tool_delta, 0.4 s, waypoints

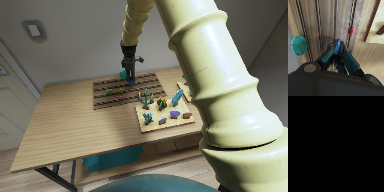R -85 571 728, -1 100 1, 1 1 -100, 4. Base. Camera 702, 0 71 70, 100 0 0

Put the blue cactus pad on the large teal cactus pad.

R636585455500501550496 B500500500
